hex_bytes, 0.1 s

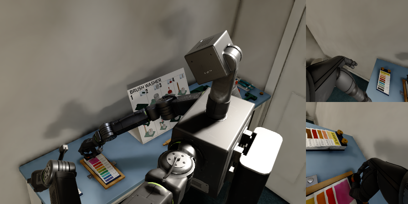R -224 1116 1080, -1 100 0, -97 -1 26, 9, tips 15 24 91, 15 54 92, 5 37 59, -8 35 52, -18 34 47. L -272 826 692, 14 81 57, 98 -18 2, 81, tips 12 11 103, 20 -89 104, 5 -90 106, -8 -34 55, -18 -33 50. Base. Camera 1157, 5 58 81, 100 -8 0

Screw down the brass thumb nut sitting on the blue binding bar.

800800800800800800DD880A7F180980082780B800800800800800800800800800800800800800800800000800800800800800800800800800800800800800800800800800800
